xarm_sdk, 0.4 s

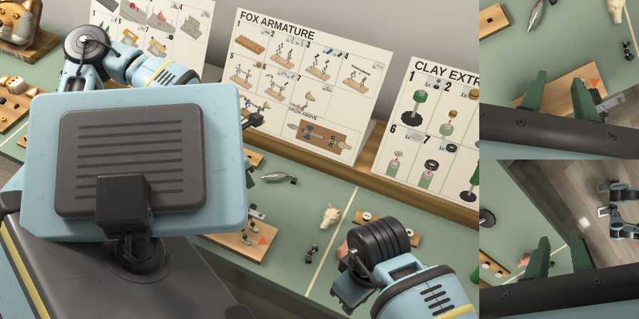R 422 -188 175, 0 0 -100, -100 -1 0, 27. L 455 187 147, 29 -10 -95, -24 -97 3, 36. Base. Camera 60 -355 991, 37 53 -76, 80 -60 -3
right.set_servo_cartesian([421.7, -187.9, 175.4, -179.8, 0.1, -89.3])
right.set_gripper_position(207)
left.set_servo_cartesian([455.4, 186.7, 147.1, 178.3, -17.6, -13.1])
left.set_gripper_position(277)
base.move(0.0, 0.0, 0.0)

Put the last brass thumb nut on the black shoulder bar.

right.set_servo_cartesian([421.7, -188.0, 175.3, -179.8, 0.1, -89.2])
right.set_gripper_position(205)
left.set_servo_cartesian([421.4, 273.7, 123.0, 178.3, -11.0, -6.0])
base.move(0.0, -0.1, 0.0)
